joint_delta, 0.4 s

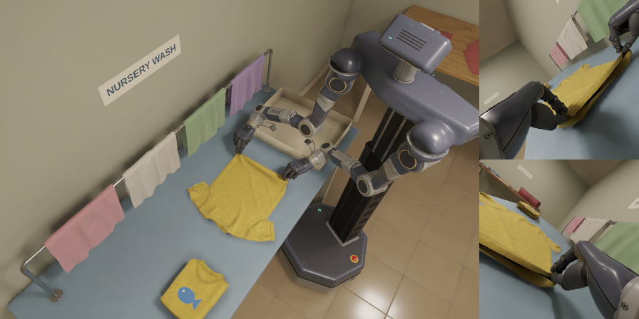R joints 52 16 19 51 65 -86 -114, 410 -412 853, 49 24 -84, 75 38 55, 0, tips 16 36 125, 24 48 125, 8 49 126, -10 43 56, -22 42 51. L joints -88 21 -6 44 -70 -84 115, 281 -174 855, 56 0 -83, -83 1 -56, 0, tips 15 -36 125, 24 -48 125, 7 -51 126, -11 -43 56, -22 -42 51. Torso joints 743. Base. Camera 931 569 2218, -29 -54 -79, -90 44 3

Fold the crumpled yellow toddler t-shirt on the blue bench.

R558535510392464487417500t501521492i496490496m497491495r500500500l501499500 L459565492342519506596500t502479492i497509496m498509495r500500500l500500500 B500500500
